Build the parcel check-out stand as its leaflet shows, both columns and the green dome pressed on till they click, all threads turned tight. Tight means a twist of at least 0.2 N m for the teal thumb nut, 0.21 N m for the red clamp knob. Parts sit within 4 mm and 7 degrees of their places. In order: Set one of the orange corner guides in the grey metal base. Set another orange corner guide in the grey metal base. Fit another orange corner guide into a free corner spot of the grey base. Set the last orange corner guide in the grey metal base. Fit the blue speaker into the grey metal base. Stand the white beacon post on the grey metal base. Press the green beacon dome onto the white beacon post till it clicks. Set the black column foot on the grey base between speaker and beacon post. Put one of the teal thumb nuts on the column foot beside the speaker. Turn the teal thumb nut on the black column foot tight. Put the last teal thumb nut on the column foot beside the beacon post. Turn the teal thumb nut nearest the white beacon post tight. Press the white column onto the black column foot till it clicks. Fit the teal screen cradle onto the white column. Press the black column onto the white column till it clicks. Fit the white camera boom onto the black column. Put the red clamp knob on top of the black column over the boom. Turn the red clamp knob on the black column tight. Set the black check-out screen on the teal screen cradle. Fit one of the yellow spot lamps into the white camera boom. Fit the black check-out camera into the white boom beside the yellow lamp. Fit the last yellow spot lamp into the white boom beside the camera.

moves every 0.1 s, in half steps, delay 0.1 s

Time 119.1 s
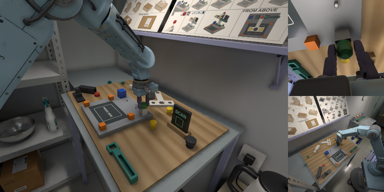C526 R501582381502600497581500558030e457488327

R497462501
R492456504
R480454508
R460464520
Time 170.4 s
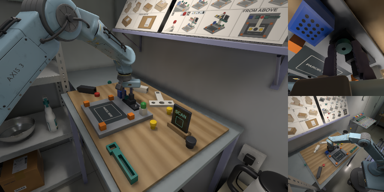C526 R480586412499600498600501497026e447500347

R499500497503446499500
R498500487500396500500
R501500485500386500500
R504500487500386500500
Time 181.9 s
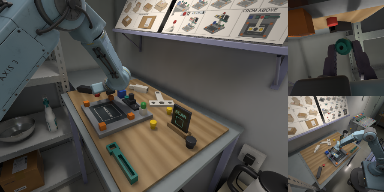C526 R450580416442555560428500431027e456493334

R509518471500494500500
hold
R503504497
hold
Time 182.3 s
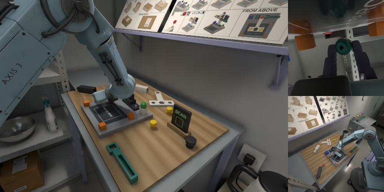C526 R453584409439554557432500427027e460493332

hold
hold
R500508500
R500516500
R502518501
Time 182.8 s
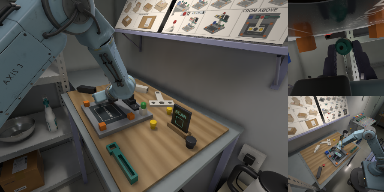C526 R453585408439554557432500427027e460494332

R502514501
R500510500
R500508500
hold
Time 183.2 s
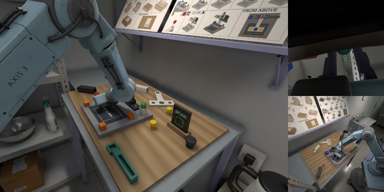C526 R453588409439554557431500427027e462496334

hold
R500502500
R500500500
R500500500500500500500
R500500500500500500510
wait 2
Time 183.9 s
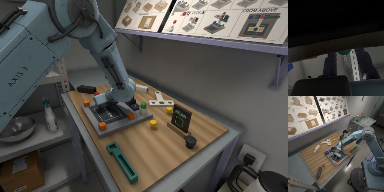C526 R453588409439554557431499427030e462496334

hold
hold
hold
R503500503
R506500506
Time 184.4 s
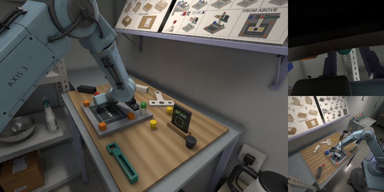C526 R453588409439554557432500427037e462496334

R508496502
R508490496501500498500
R511482491503496490500
R512478489506492481500
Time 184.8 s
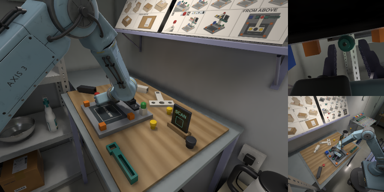C526 R455587409439554557432500427037e462495333

R508480490511484466500
R502486492514476452500
R497490497512468443500
R496490499512464439500
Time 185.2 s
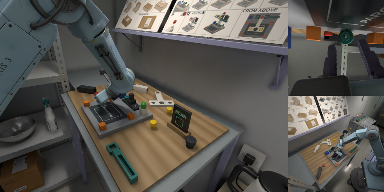C526 R456582407449566554447525419037e457490330

R496492499510462438500
R496492499507460439497
R496492499502456442500
R496490499500454443500
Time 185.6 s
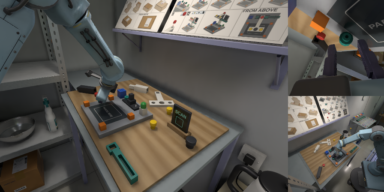C526 R455581406468583546490546412034e447484328

R496492499497452444500
R494492498493452445500
R494492498490450448500
R494494498486448451500
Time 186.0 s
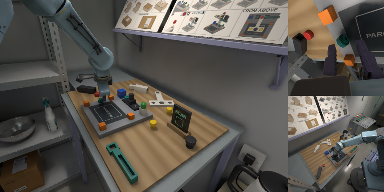C526 R455579406487592536535539415034e435481329

R495496496482448452500
R490496497478448453500
R490498497474448456500
R490498497471448459500
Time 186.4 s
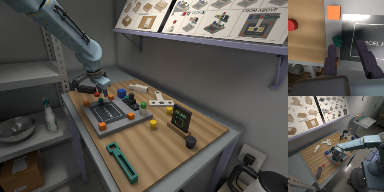C526 R453577405512597522578504438034e424480332

R490498497466446462500
R490498497464446463500
R492498498461448466500
R489498496457448469500
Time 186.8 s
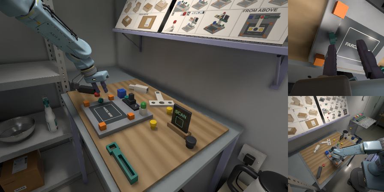C526 R451577405534594507592469478034e414483336

R490500497455450470500
R492502498452452474500
R492504498447454476500
R492506498446456478500
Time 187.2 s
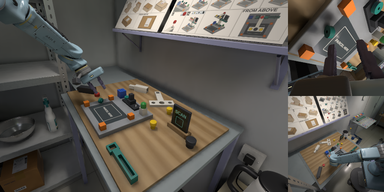C526 R449577404552585491583451527034e407487341

R492506498443456481500
R492506498440460483500
R492506498437464486500
R490506497437466488500
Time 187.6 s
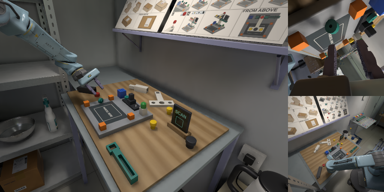C526 R448578404568569476562463569034e401495348

R492506498440470491500
R494504498449478494500
R496502499461484496500
R498502499475490498500
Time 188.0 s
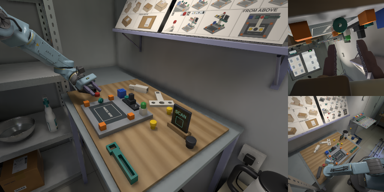C526 R446579403578553465544494589034e396504355

R498500499
hold
R500500500500500500500
hold
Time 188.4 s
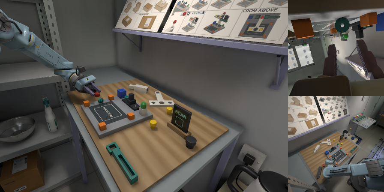C526 R446579403579550464542500591034e394506356

R503504499
R509516497
R519532494
R521538492
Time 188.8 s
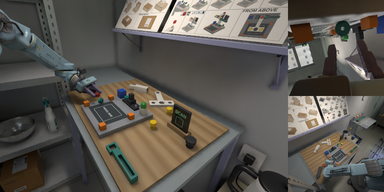C526 R447581403579550463542500591034e395506356

R517534493
R511522497
R508514501
hold
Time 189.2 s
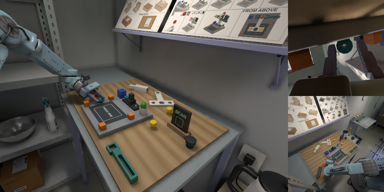C526 R451587402579549463542501591034e397509359

hold
R500500500500500500466
R502500501
hold
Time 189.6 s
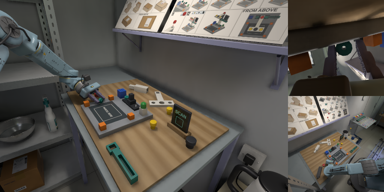C526 R451588402579550463542501591029e397510359

hold
hold
hold
hold
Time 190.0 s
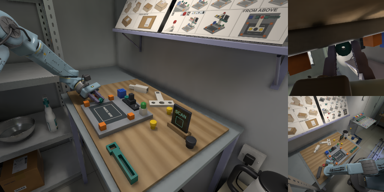C526 R451588402579550463542501591025e397510359

hold
R500494500
R503486499
R511474497504500508500
R523466495508500515500
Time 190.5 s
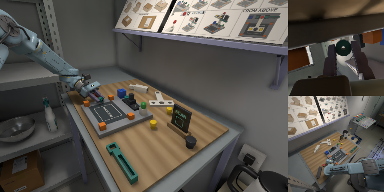C526 R452586402579550464542501591025e397509359

R539462490512500527500
R551466487515500537500
R559470481518500542500
R561478476519500544500
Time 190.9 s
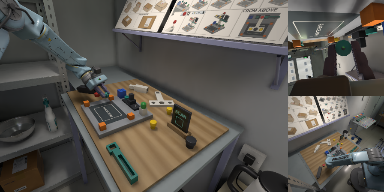C526 R461578399565569469542501591025e408497351

R558488464520502547500
R557498455522502547500
R553506448522500547500
R550510443522500547500
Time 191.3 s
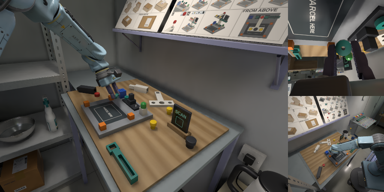C526 R473577391537591482542501591025e427486339

R549512440520500547500
R546512443520500547500e571488445
R544510462520500547500e571500458
R543506485520500547500
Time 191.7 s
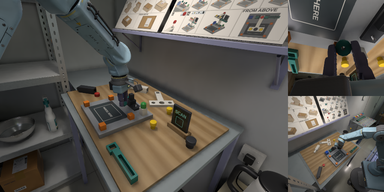C526 R483579379503600497542501591025e444481325

R539504517520500547500
R532502544520500547500
R525498559520500542500
R521498559517500537500
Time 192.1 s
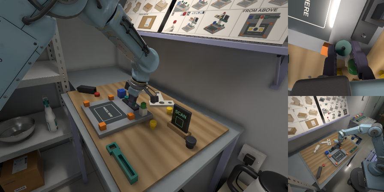C526 R491579384470594513541501591025e462487321

R513498544512500527500
R510500527508502515500
R503498511504502508500
R499500504
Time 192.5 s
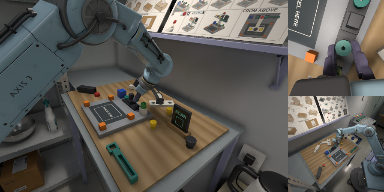C526 R494579392455587521542500591025e473497323

hold
hold
R500510500
R502520501499500497500
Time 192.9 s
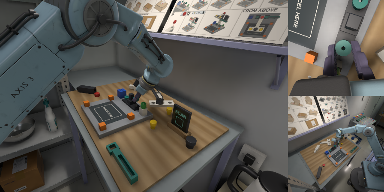C526 R494579392454586521542500591025e474497323

R501522503
R500516500
R500514500
R500512500
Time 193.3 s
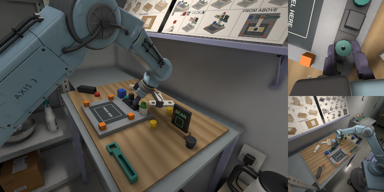C526 R494583393455587520542501591025e474499325

R498514499
R500516500
R500508500
hold
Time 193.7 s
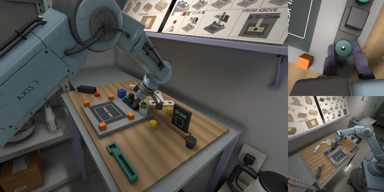C526 R494586392455587520542501591025e475500325

hold
R500500500
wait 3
R500500500500500500510
R500500500500500500506
hold
hold
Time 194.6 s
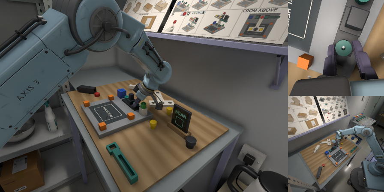C526 R494586392454587520542501591032e475500325

hold
R499502497
R499502496498500493500
R501502496490500478500
R501502498483500463500
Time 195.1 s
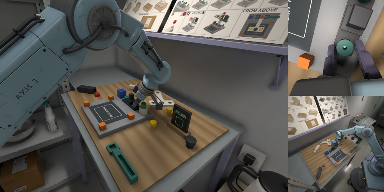C526 R494586392458589519542500591031e475499325

R500504500480500458500
R503502499480500458500
R505502497480500458500
R503502499483500463500
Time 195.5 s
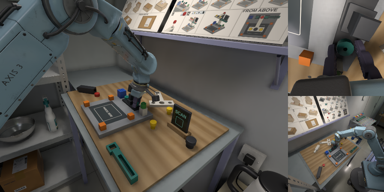C526 R494587391487599505542501591031e462494331

R502500501492500480500
hold
hold
hold
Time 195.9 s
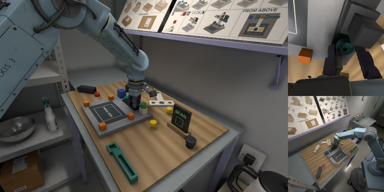C526 R495587391499600500542501591031e455492334

R504500499500458500500
R509500499500432500493
R504500501500490500500
R492500506500568500500
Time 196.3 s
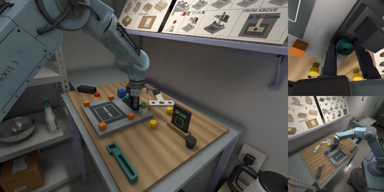C526 R496587391499600499517501598031e458493333

R488500504498606499500
R487500506500614500500e457502528
R489500509500618500497
R492500512500620500497
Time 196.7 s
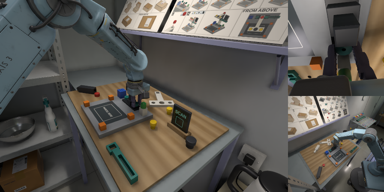C526 R493587392500600499580501560027e452493337

R494500513500618500500
R496500513500612500505
R498500506500540500500
R499500496500446500500
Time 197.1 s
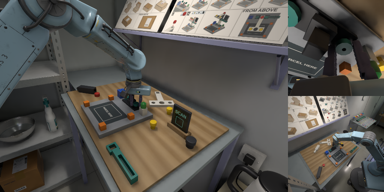C526 R492587395499600499599500488028e444495343

R502500486500394500500
R505500485500380500500
R508500488500382500500e532492475
R512500489500386500500
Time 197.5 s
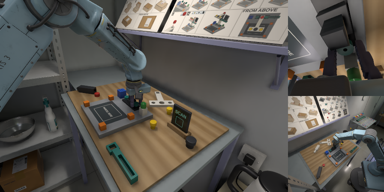C526 R493587392500600499583501556032e449493338

R513500494500386500500
R516500497500388500492
R508500501500446500500
R497500503500538500500
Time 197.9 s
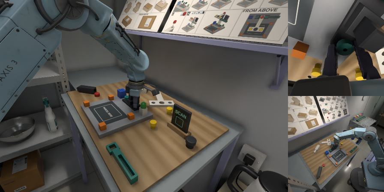C526 R495587391500600499523501597030e457493333

R489500503500596500500
R488500504500614500500
R489500507500616500500
R491500510500618500500e458506531
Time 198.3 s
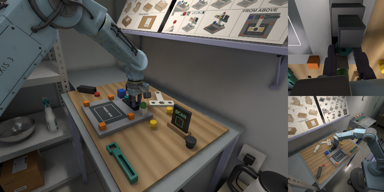C526 R494587392500600499575501566026e453493336

R494500513500618500500e458510532
R496500513500620500500e462514534
R497500510500574500505
R497500497500482500500
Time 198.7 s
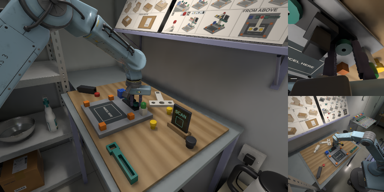C526 R492587395499600499599500487026e444495343

R500500487500408500500
R505500485500382500500
R508500488500382500500
R510500489500386500500
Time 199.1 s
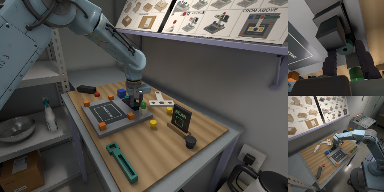C526 R493587393500600499587501548031e448493339

R513498492500386500500
R514498496500386500500
R513500500500414500493
R501502503502498501500
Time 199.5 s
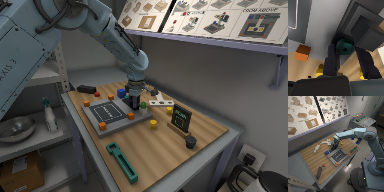C526 R495587391500600499523501597031e456492334

R490500505502578501500e470500520
R488500504500610500500
R487500506500616500500
R491500510500618500497
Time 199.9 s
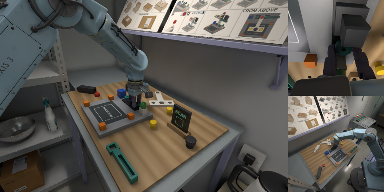C526 R494587392500600499568500573026e453493336

R492500510499616502500
R494500511500598500500
R497500510500574500500
R498500506500540500500
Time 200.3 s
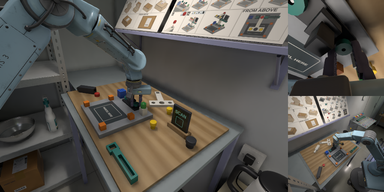C526 R492587394500600499600500504026e446494341

R499500502500514500500
hold
hold
R499500496500456500506
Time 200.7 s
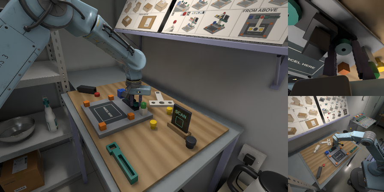C526 R492587395500600499600500492026e444494343

R499500489500412500500
R502500486500394500500e527488475
R506500487500394500500e528492478
R509500490500392500500
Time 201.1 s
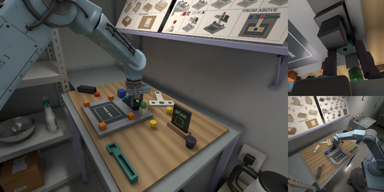C526 R492587393500600499591500542032e448493339

R513498492500396500500
R514498496500394500500
R513500500500410500492
R504502501500484500500
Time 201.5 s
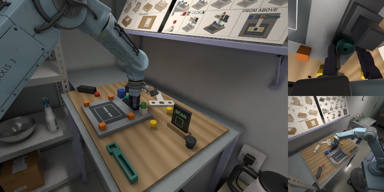C526 R495587391500600499524501597032e456492334

R492500504500568500500
R488500504500606500500
R487500506500616500500
R489500509500618500497e458504531
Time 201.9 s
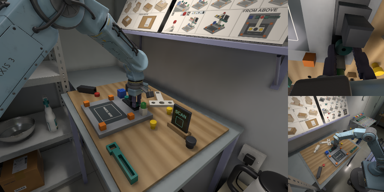C526 R494587392500600499566501576026e454492335

R492500512500616500500e458508532
R494500513500618500500e462512532
R496500513500612500506e467514529
R498500506500540500500e488506511
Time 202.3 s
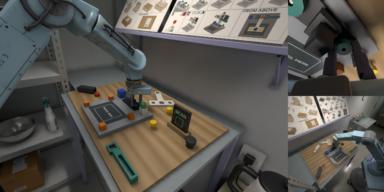C526 R492587394500600499600500498026e445494342

R497500495500446500500
R503500484500394500500
R505498485500382500500
R508500488500384500500
